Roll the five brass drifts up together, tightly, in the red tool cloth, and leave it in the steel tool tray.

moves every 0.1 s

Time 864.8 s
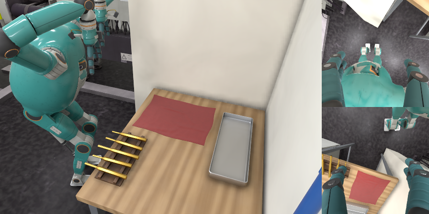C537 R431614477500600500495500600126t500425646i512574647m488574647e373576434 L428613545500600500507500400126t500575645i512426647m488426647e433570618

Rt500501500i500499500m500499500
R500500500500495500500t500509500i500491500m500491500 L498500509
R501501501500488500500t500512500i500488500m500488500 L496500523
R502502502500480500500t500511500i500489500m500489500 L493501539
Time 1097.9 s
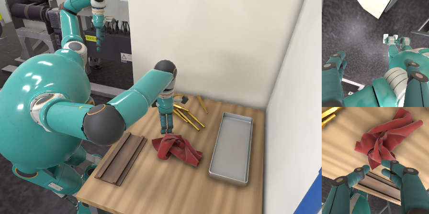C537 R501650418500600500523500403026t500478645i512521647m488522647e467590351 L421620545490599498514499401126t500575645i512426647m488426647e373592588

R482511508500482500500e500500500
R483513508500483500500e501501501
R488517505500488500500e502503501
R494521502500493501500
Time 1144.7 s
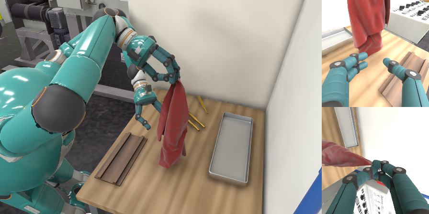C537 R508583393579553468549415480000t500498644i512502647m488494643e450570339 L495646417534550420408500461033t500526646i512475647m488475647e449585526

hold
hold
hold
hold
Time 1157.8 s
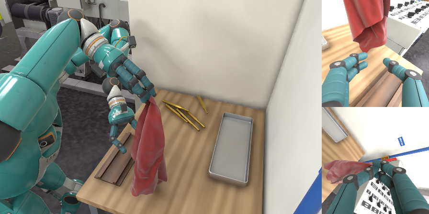C537 R491577363574553458521423440000t500500643i512502647m488495643e427570320 L476646388535551421408500460033t500526646i512475647m488475647e454590503

hold
hold
hold
hold
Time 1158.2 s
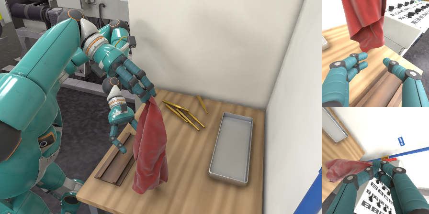C537 R491577363574553458521423440000t500500643i512502647m488495643e427570320 L476646388535551421408500460033t500526646i512475647m488475647e454590503

hold
hold
hold
hold
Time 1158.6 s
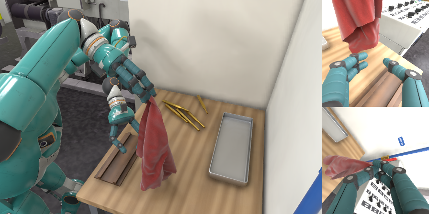C537 R491577363574553458521423440000t500500643i512502647m488495643e427570320 L476646388535551421408500460033t500526646i512475647m488475647e454590503

hold
hold
hold
hold
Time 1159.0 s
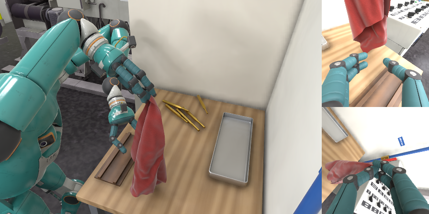C537 R491577363574553458521423440000t500500643i512502647m488495643e427570320 L476646388535551421408500460033t500526646i512475647m488475647e454590503

hold
hold
hold
hold
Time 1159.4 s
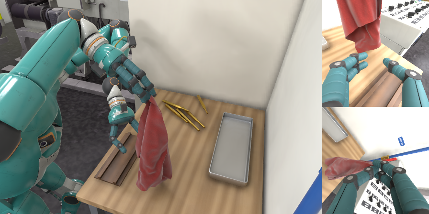C537 R491577363574553458521423440000t500500643i512502647m488495643e427570320 L476646388535551421408500460033t500526646i512475647m488475647e454590503

hold
hold
hold
hold
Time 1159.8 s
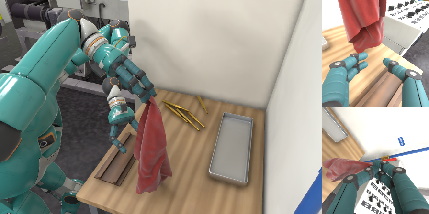C537 R491577363574553458521423440000t500500643i512502647m488495643e427570320 L476646388535551421408500460033t500526646i512475647m488475647e454590503

R501500500505504497500
R501500500511507495500
R501500500514509493500
R502500500516511492500
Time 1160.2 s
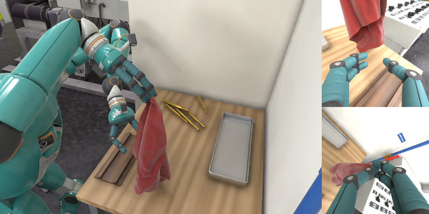C537 R491577363573554458513429431000t500500643i512502647m488495643e428570320 L476646388535551421408500460033t500526646i512475647m488475647e454590503

R502500500518512491500
R502500500519513491500e498498500
R502500500520514490500e495495499
R502499500521515489500
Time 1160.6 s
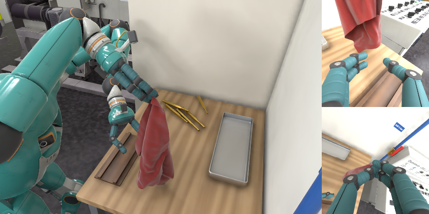C537 R492577363573555460486455412000t500501643i512501647m488495643e427570320 L476646388535551421408500460033t500526646i512475647m488475647e454589503

R502500500522515489500
R503500499524516488500t500517489
R503499499524517488500
R502500499525517488500
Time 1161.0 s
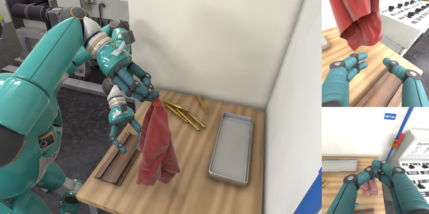C537 R493577363573557462459492409000t500501643i512500646m488495643e428571319 L476646388535551421408500460033t500526646i512475647m488475647e454590503

R502500500525517488500
R502500500525517487500
R503500500525517487500e496498497
R502500500525517488500e493495497
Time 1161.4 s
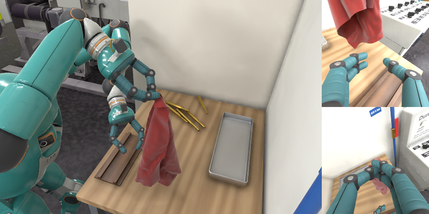C537 R495578363575557465440534428000t500502642i512499646m488496643e429573318 L476646388534551421408500460033t500526646i512475647m488475647e454590503

R502499500525517488500
R503500500524516488500
R503501500523515488500
R502500500522515489500
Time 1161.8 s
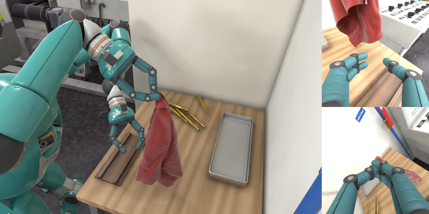C537 R495577363576556467435563458000t500502642i512499646m488496643e429574317 L476646388535551421408500460033t500526646i512475647m488475647e454590503

R502500500521515490500
R502500500519514490500
R502501500518513491500e500501499
R502500500517511492500
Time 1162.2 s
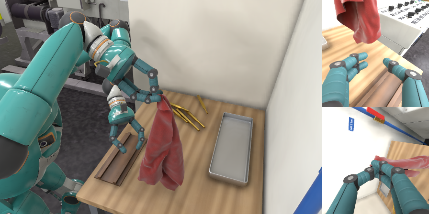C537 R497578363578554468442582499000t500502642i512499646m488496643e430575316 L476646388535551421408500460033t500526646i512475647m488475647e454590503

R501499500515510493500e497498499
R501500500512508494500e495495499
R500500500507505496500
R500500500
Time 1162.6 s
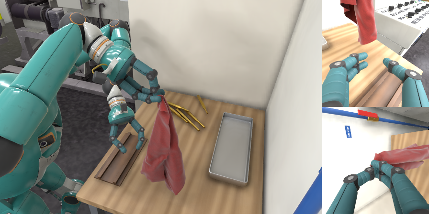C537 R497577363579553468451585520000t500502642i512499646m488496643e428574316 L476645388535551421408500460033t500526646i512475647m488475647e454589503

hold
hold
hold
hold
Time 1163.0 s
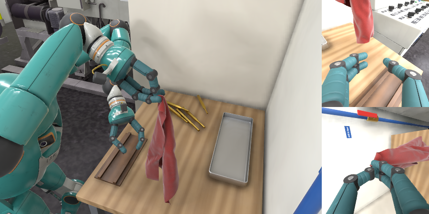C537 R497577363579553468451585520000t500502642i512499646m488496643e428574316 L476646388535551421408500460033t500526646i512475647m488475647e454590503

hold
hold
hold
hold
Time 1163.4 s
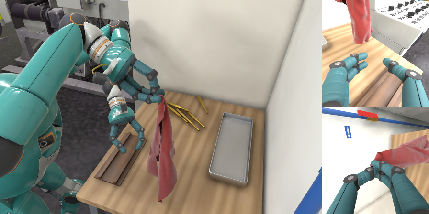C537 R497577363579553468451585520000t500502642i512499646m488496643e428574316 L476646388535551421408500460033t500526646i512475647m488475647e454590503

hold
hold
hold
hold
